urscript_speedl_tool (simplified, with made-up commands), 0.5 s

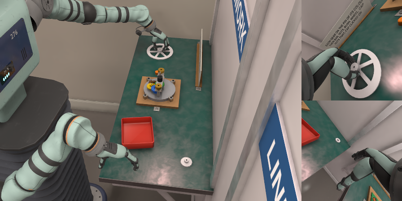R -90 765 513, 0 100 0, 100 0 3, 81, tips 13 -10 103, 18 89 104, 3 90 105. L 53 908 1304, 0 100 0, -99 0 14, 25, tips 12 -20 105, 20 -57 106, 5 -58 105. Base. Camera 928, 0 70 72, 100 -1 0

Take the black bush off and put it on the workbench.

right: speedl(in_tool([0.000, 0.000, 0.000, 0.00, 0.00, 0.00]), a=5)
right: rq_move(0)
right: set_thumb([0.000, 0.000, 0.000])
right: set_index([0.000, 0.000, 0.000])
right: set_middle([0.000, 0.000, 0.000])
left: speedl(in_tool([0.045, -0.005, -0.062, 0.00, 0.00, 0.02]), a=5)
left: rq_move(147)
left: set_thumb([0.000, 0.009, 0.000])
left: set_index([0.000, -0.008, -0.002])
left: set_middle([0.000, -0.007, 0.000])
set_base([0.000, 0.000, 0.000])
